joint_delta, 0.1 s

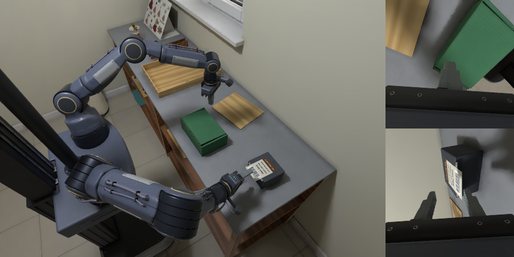R joints 49 56 16 106 -46 -46 77, 572 -348 116, 93 15 -34, -34 2 -94, 50. L joints -18 68 -2 47 -18 73 -35, 633 35 197, 0 0 -100, -86 -52 0, 0. Torso joints 590. Base. Camera 222 -632 936, 26 58 -77, 88 -47 -6

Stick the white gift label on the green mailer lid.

R485542499455507505494500 L500500500501500500500500 B500500500
